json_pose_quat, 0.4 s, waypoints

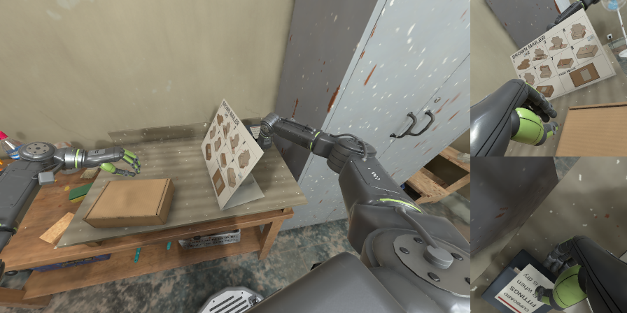R 665 -445 156, 88 -22 -42, -44 -2 -90, 34, tips 15 23 124, 21 71 126, 4 71 125, -13 72 122, -27 74 109. L 588 144 235, -7 -42 -91, -17 90 -40, 5, tips 14 -37 124, 21 -56 126, 4 -56 125, -12 -57 121, -28 -59 109. Base. Head -24 43. Camera 101 -35 660, 67 -30 -68, -41 -91 0
{"right": {"position": [0.665, -0.445, 0.156], "rotation": [0.303, -0.562, 0.629, -0.443], "gripper": 0.034, "thumb": [0.015, 0.023, 0.124], "index": [0.021, 0.071, 0.126], "middle": [0.004, 0.071, 0.125], "ring": [-0.013, 0.072, 0.122], "little": [-0.027, 0.074, 0.109]}, "left": {"position": [0.588, 0.144, 0.235], "rotation": [0.051, 0.076, -0.973, 0.210], "gripper": 0.005, "thumb": [0.014, -0.037, 0.124], "index": [0.021, -0.056, 0.126], "middle": [0.004, -0.056, 0.125], "ring": [-0.012, -0.057, 0.121], "little": [-0.028, -0.059, 0.109]}, "base": [0.000, 0.000, 0.000], "head": [-0.418, 0.749]}

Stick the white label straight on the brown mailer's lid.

{"right": {"position": [0.675, -0.447, 0.156], "rotation": [0.302, -0.558, 0.631, -0.445], "index": [0.021, 0.071, 0.125], "middle": [0.004, 0.072, 0.125]}, "left": {"position": [0.589, 0.145, 0.235], "rotation": [0.052, 0.079, -0.973, 0.211], "gripper": 0.004, "thumb": [0.014, -0.036, 0.124], "middle": [0.004, -0.057, 0.125]}, "base": [0.000, 0.001, 0.000]}
